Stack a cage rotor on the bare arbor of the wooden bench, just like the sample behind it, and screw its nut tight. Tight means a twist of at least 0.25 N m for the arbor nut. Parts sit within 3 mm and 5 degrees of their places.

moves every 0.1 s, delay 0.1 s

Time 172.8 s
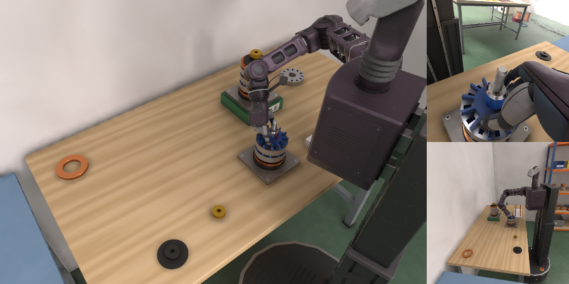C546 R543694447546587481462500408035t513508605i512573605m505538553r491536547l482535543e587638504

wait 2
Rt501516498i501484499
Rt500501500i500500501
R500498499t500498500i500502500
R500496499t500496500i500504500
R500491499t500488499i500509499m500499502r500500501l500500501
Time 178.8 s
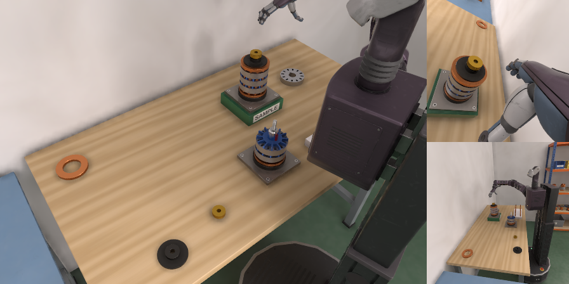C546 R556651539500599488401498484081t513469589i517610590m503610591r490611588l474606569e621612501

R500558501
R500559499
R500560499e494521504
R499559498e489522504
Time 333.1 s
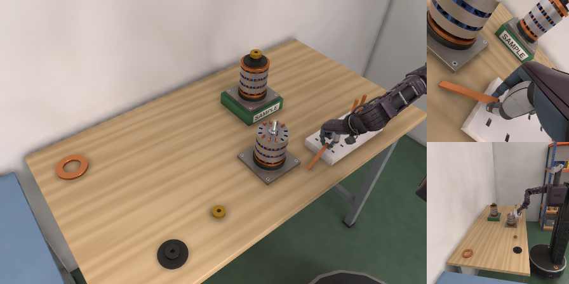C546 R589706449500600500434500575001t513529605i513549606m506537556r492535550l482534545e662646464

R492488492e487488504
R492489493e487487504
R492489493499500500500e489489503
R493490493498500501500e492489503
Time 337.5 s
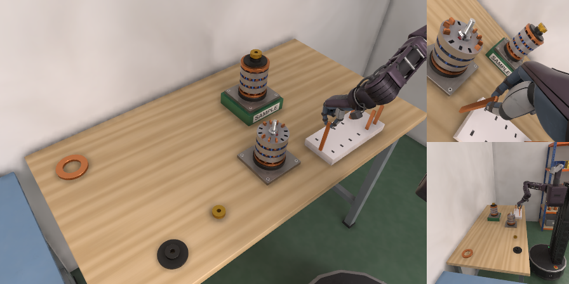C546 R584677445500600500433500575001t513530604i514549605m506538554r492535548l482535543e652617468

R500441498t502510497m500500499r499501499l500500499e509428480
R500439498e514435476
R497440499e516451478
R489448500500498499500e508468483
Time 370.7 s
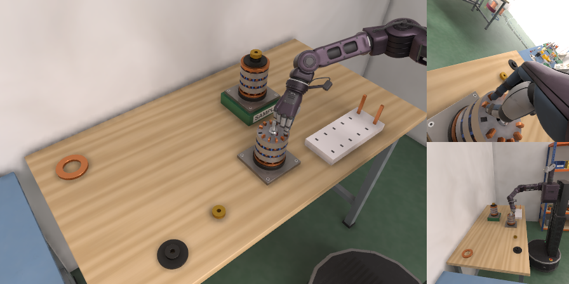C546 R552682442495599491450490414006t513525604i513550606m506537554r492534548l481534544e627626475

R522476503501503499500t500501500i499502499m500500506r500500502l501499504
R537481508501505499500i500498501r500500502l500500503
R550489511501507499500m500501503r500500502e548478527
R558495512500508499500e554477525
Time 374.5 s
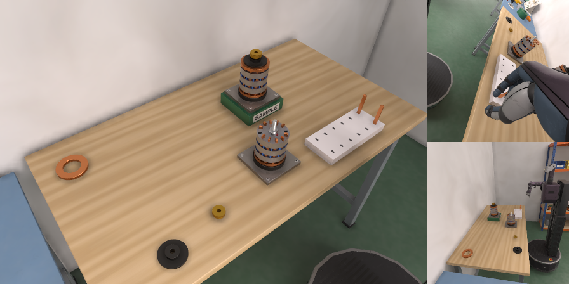C546 R684670474500600501407500462009t513524604i513554606m506537562r492534555l482533550e751629439

B539508544
B550510557
B555511563
B554511561
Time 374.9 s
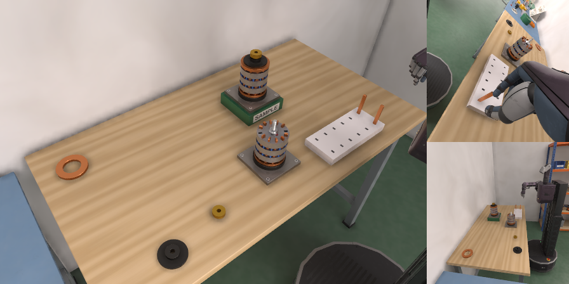C546 R658670488500600500413500451009t513524604i513554606m506537562r492534555l482533550e733629458

B545509551
B532506537
B515503518
hold
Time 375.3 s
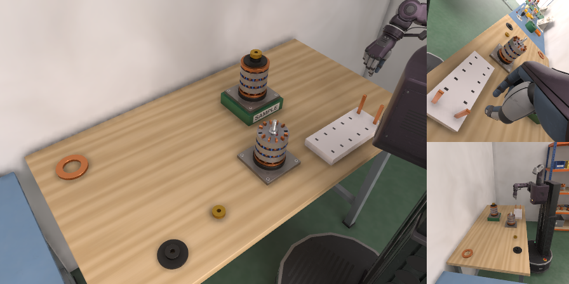C546 R629670499501600500420501439009t513524604i513554606m506537562r492534555l482533550e705629481

hold
hold
hold
hold
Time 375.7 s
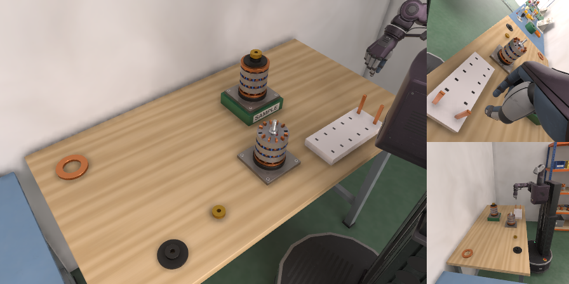C546 R631670498500600501420500440009t513524604i513554606m506537562r492534555l482533550e704629481

hold
hold
R500512499e502493499
R499525499e501485501
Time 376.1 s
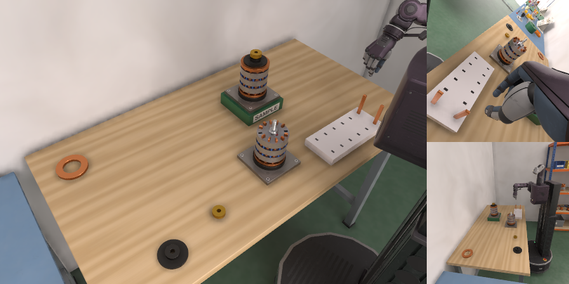C546 R630670498500600501420500440009t513524604i513554606m506537562r492534555l482533550e704629481

R499540500e499485504
R499547500
R500544499
R500535499
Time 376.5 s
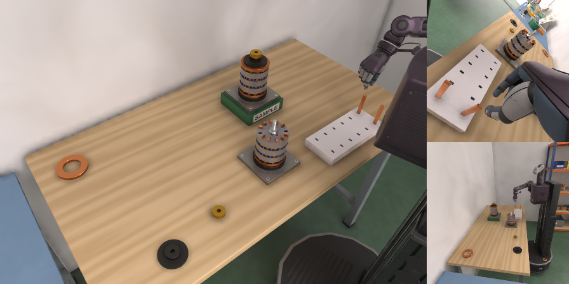C546 R630686498500600500420500440009t513524604i513554606m506537562r492534555l482533550e703625483

R500524499
R499516499
R499508499
hold
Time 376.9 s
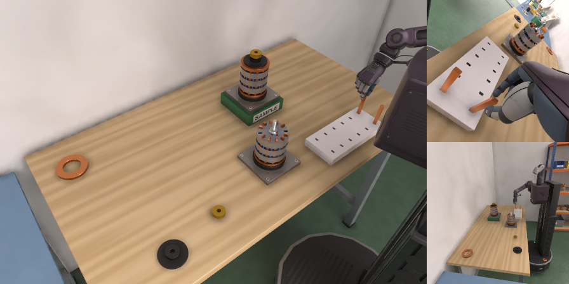C546 R631695498500600500420500439009t513524604i513554606m506537562r492534555l482533550e701625486

hold
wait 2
Rt500505500i500494500m499500501
hold
Ri501494500
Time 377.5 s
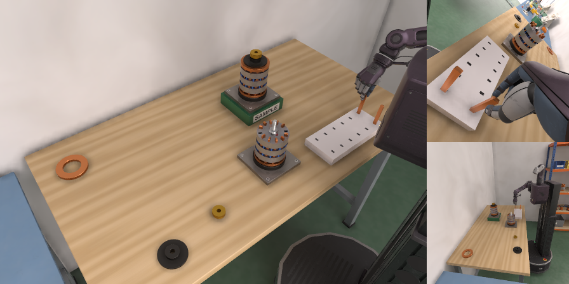C546 R631695498500600500420500440005t513526604i513552606m505537562r492534555l482533550e701625486

Rt500504500i501493500
Rt500504500i501494499
Rt500504500i501494499
Rt501503499i501494498
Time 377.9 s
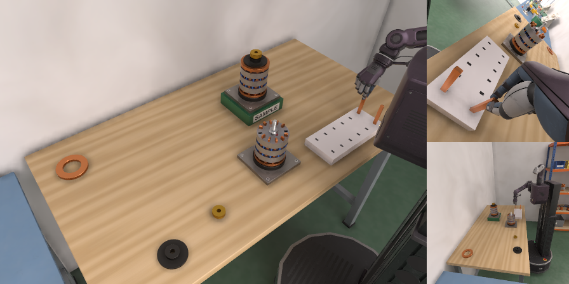C546 R631695498500600500420500440000t513530605i514545606m505537563r492534555l482533550e701625486

R499500500t501510496i501492497m501500498r500500499l500500499
Rt501515494i502486494m501500497r500500497l501500498
Rt501515494
Ri503485494m500500497l501501498
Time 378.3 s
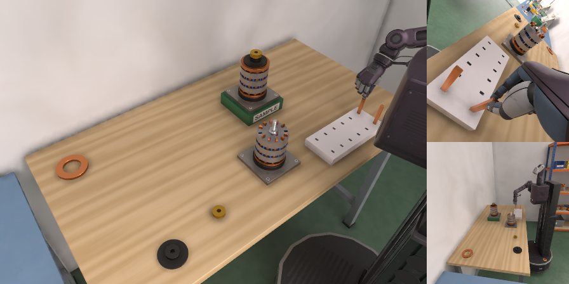C546 R631695498500600500420500440000t512531604i514544606m506537560r492534553l482533548e701625486

Rr500500498l500500498
Rt502514495m500500497r500500498l500500498
Rr499500498l500500498
hold
Rm500500498r500500498l500501498
R499496499
R499490499
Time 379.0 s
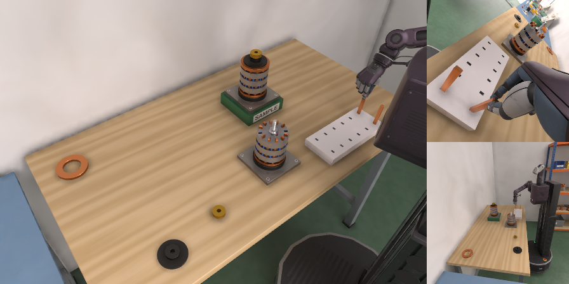C546 R631695498500600500420500440000t512531604i514544606m506537556r492534550l482534545e701625486

R499480500m500500498r500501499l500501499
R499468500
R499456500e506501490
R499447499
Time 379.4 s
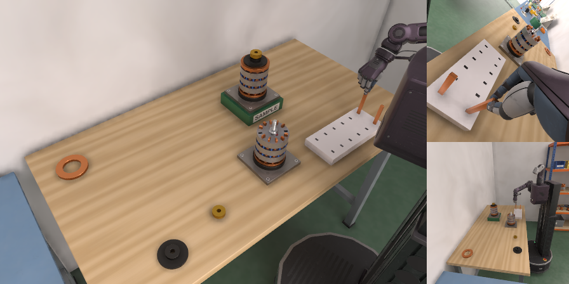C546 R631688498500600501420500440000t512531604i514544606m506537554r492534548l482535543e702624484

R499443499m500501499r499501499e504492495
R499440499499500500500
R498440500
R498439500
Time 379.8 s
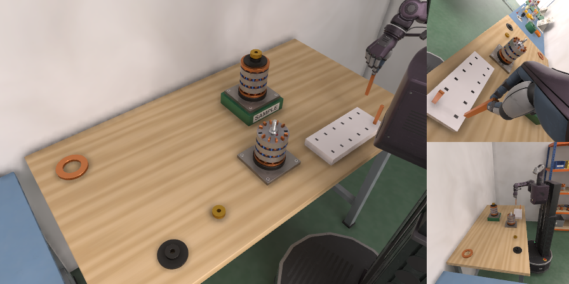C546 R631666498500600501420500440000t512531604i514544606m506538553r491535547l482535543e704622481

R494444498500499500500e494462504
R486453493499496500500e490459509
R471467486499492500500e482475522
R457482479499488500500
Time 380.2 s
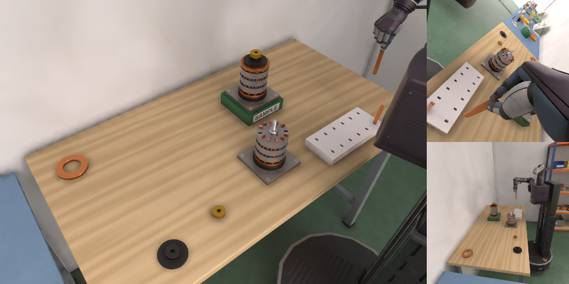C546 R629645497500600501421500438000t512531604i514544606m506538553r491535547l482535543e703612483

R448494475498486500500
R444499472498484500500
R448500473498486501500
R457500476499488501500
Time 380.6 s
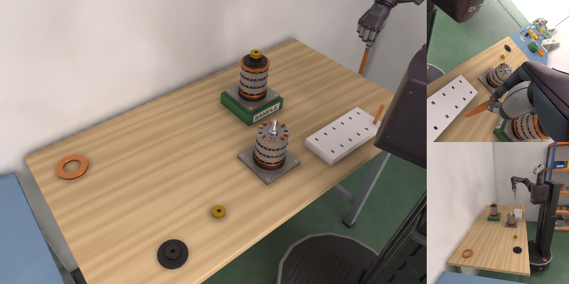C546 R611640488500600499434500425000t512531604i514544606m506538553r491535547l482535543e687616501

R465499480499490501500t503515495r500501499
R467499481500490501500
R460499478499489501500
R450499473499486501500
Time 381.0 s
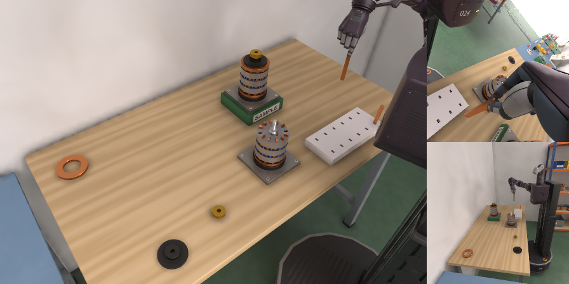C546 R596640480500600498446498416000t512531604i514544606m506538553r491536547l482535543e666622512

R444499471499484501500
R444500470499484501500
R445500469499484501500
R446499470499485501500
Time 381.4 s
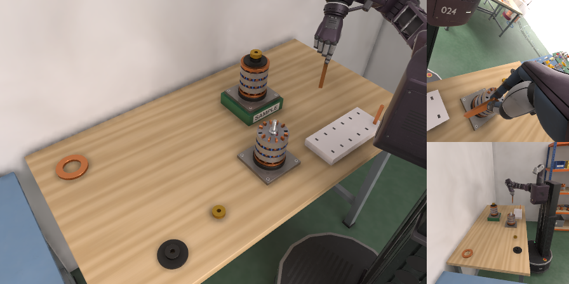C546 R576640469500600496464497407000t512531604i514544606m506538553r491536547l482535543e637624517

R445499470499484501500
R445500471499484501500
R445500470499484501500e452441475
R446500471499485502500e452443469
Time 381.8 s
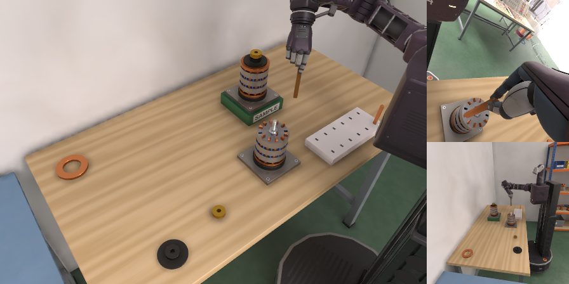C546 R555640457502600495485495401000t512531604i514544606m506538553r491536547l482535543e610620512

R450504475500488502500e455465467
R458514477499489502500e458496470
R473529486499493501500e472509481
R487539494e486518493
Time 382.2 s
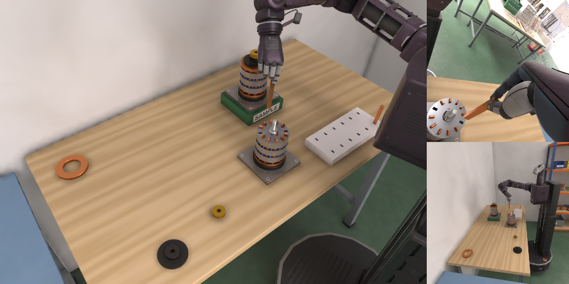C546 R536643447502600494504494400000t512531604i514544606m506538553r491536547l482535543e591606499

R497540498500499501500e496522501
R501533499e500519503
R501523499e500513502
R500515499e500508501
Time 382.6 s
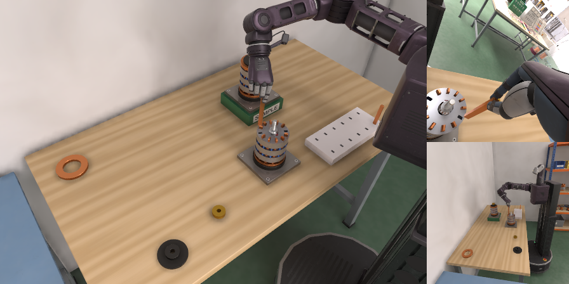C546 R533657445502600494507494400000t512531604i514544606m506538553r491536547l482535543e587613497

R500506499e501503501
Re499502500
hold
hold
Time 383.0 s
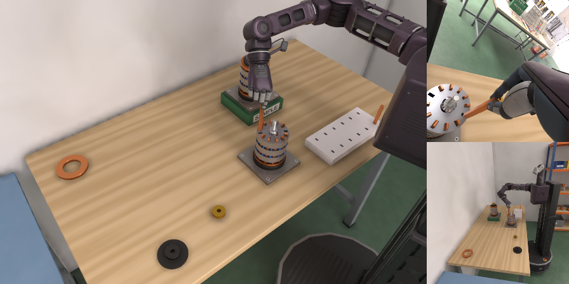C546 R533661445501600494507494400000t512531604i514544606m506538553r491536547l482535543e587615498

Rt504514494i502486494
hold
hold
R501499498
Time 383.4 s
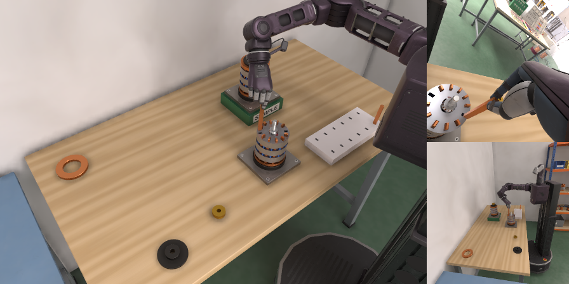C546 R533661445501600494507494400000t513531604i514545606m506538553r491536547l482535543e587616498

R502499497
hold
hold
hold
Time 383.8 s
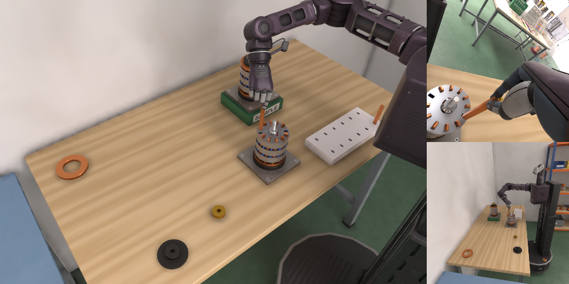C546 R533661445501600494507494400000t514532604i514545606m506538553r491536547l482535543e588615498

R500500499499499500500
R500501498498498501500
R501501498497497501500
R501501497497498501500
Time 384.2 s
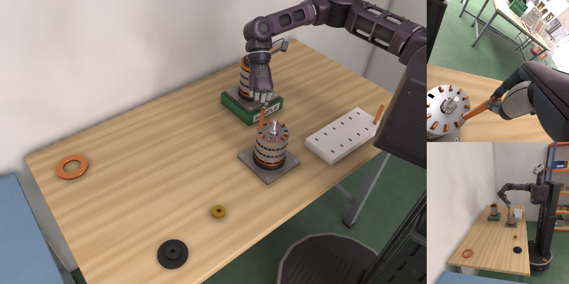C546 R533661445501600493508493401000t514532604i514545606m506538553r491536547l482535543e588616498

Rt502514495i503485494
hold
R501499499500499500500
hold
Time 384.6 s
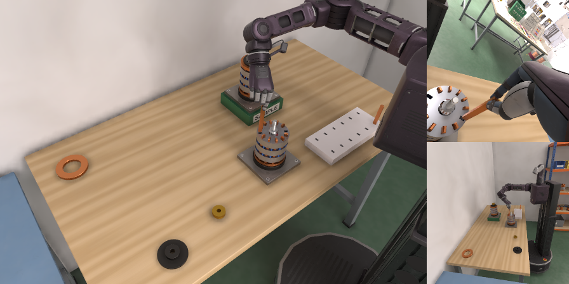C546 R533662444500599490510490401000t514532604i514545606m506538553r491536547l482535543e588618498

hold
hold
R500501498
R500502498
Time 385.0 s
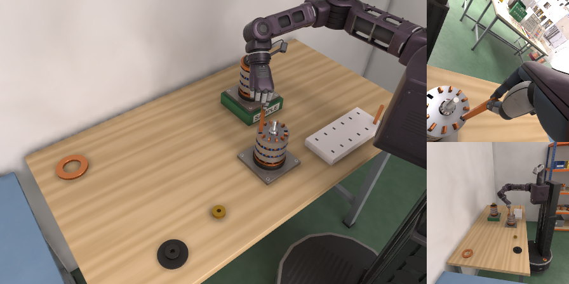C546 R533662444501599490511490401000t514532604i514545606m506538553r491536547l482535543e588618498

R500503499
R500503499
R501503499t501514495
R501503498
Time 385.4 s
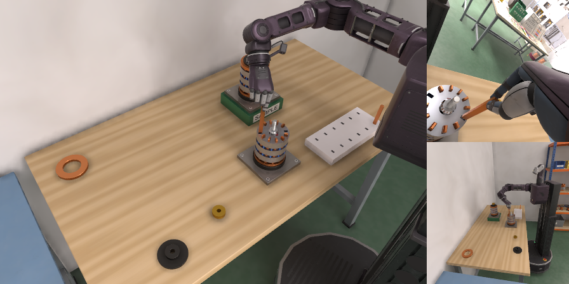C546 R533663445501599490511490401000t514532604i514545606m506538553r491536547l482535543e588618498

hold
R500502498
R500502499
R500504499
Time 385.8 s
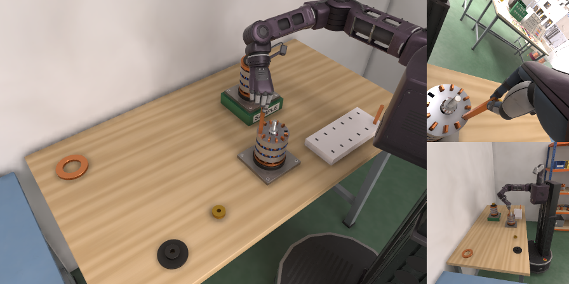C546 R533664444501599490511490401000t513532604i514545606m506538553r491536547l482535543e588619498

hold
hold
hold
R501504499499500500500e500499500
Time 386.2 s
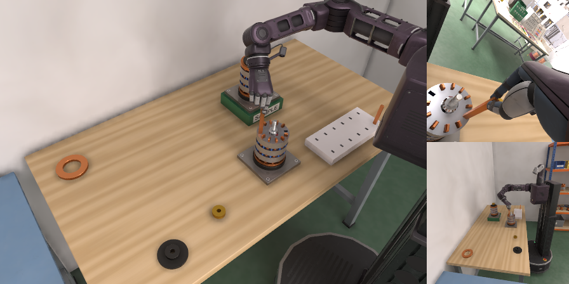C546 R533665445501599490511490401000t513532604i514545606m506538553r491536547l482535543e588620498

R501508499e501504501
R501514500499500500500e501508501
R501519499499499501500e499511500
R501525499
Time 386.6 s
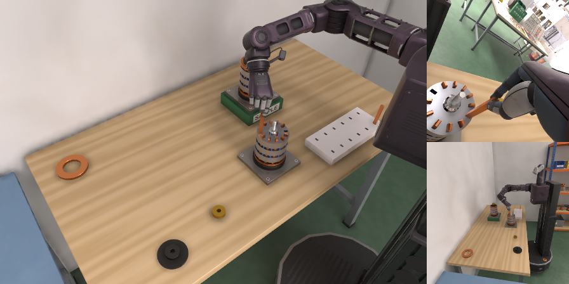C546 R534669445501599488511488401000t513532604i514545606m506538553r491536547l482535543e588621498

R501526498
R500525499
R500523498
R500518498
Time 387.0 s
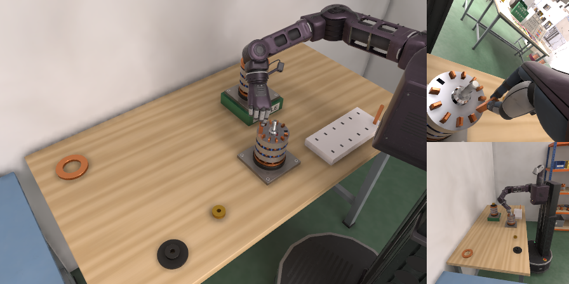C546 R534679445500599488512488401000t513532604i514545606m506538553r491536547l482535543e588627498

R501512498
hold
hold
hold
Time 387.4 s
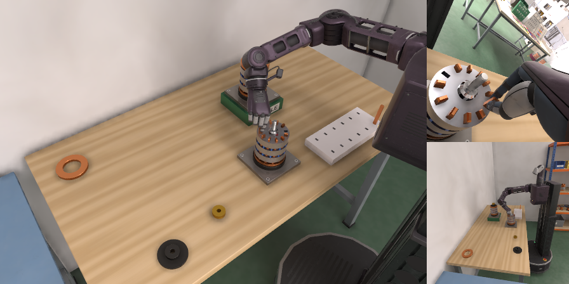C546 R534684445500599488512488401000t513531604i514545606m506538553r491536547l482535543e588630498

Rt501510497i502488496
R500498499t500504499i500496499
R500496499t500499500i500501500
R500493499t500497500i500503500
R501486498t500496500i499506500
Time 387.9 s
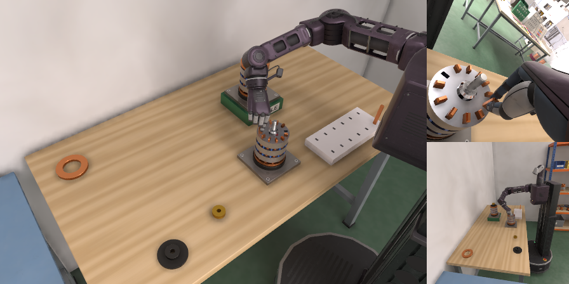C546 R534683445500599488512488401000t513529605i514545606m506538553r491536547l482535543e588630498

R503478499500501500500t500492500i498514500m500499504r500499504l500500501e503485504
R513475503501504500500t500494500i498515499m500498506r500499503l500498505
R525477508501507499500t500498500i499508499m500499507r500498506l500499503
R540486513501511499500t500501500i500500499r500500503
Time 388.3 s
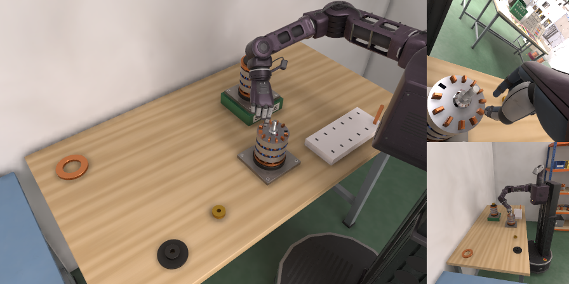C546 R536675446500599489509489401012t513522605i512557606m506536557r491535550l482534546e590625500

R550493517501514500500m500500504r500501503l501499502e554486531
R556500518502515500500m500500502r500500502l501499503
R557502519502515499500m499500502r500500502
R555507521501515498500i500499500
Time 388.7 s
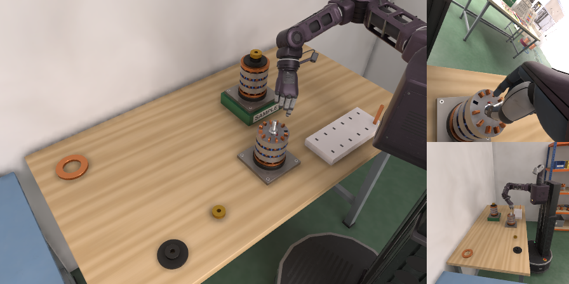C546 R556673453497600491490491401009t513524605i512555605m506536561r491535554l482533549e609620511

R554511523501516499500r500499501l500500501
R553514525502516499500e571501506
R553514525502515498500
R552514525502515498500
